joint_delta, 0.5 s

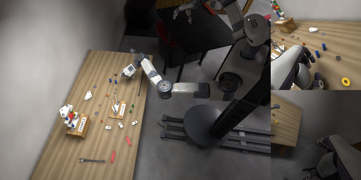R joints 123 39 -80 103 -92 97 -116, 508 -134 414, 0 0 -100, 100 0 0, 96, tips 15 -12 123, 21 106 124, 4 106 125, -13 107 122, -28 104 102. L joints 78 26 -85 64 35 -83 121, 762 253 70, 37 -7 -93, -32 -94 -6, 17, tips 16 -24 107, 17 -69 107, 6 -43 74, -10 -40 66, -21 -39 60. Torso joints 609. Base. Camera 184 936 1157, 33 -45 -83, -85 -53 -4

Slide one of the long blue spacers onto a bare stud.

R501499500498500501499500 L519598505491560666304501t500501500i500500500m500500500r500499500l500500500 T499 B500500500
